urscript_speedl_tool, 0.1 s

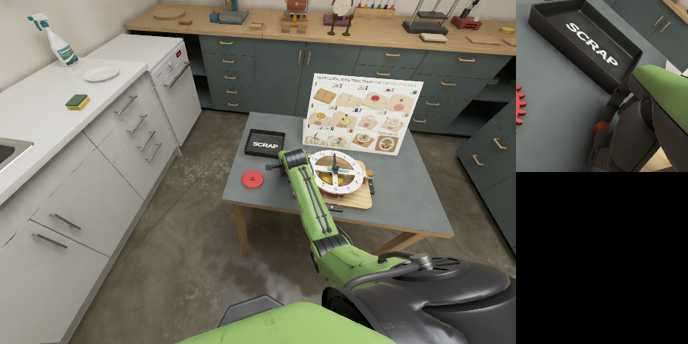R 101 667 524, 0 100 4, 1 -4 100, 4, tips 18 34 105, 19 62 108, 6 45 63, -10 43 55. Base. Camera 669, 0 79 61, 100 0 0

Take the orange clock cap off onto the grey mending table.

speedl(in_tool([0.000, 0.000, 0.000, 0.00, 0.00, 0.00]), a=5)
rq_move(255)
set_thumb([-0.011, -0.049, 0.020])
set_index([-0.008, 0.060, 0.030])
set_middle([0.000, 0.000, 0.000])
set_ring([0.000, 0.000, 0.000])
set_base([0.000, 0.000, 0.00])
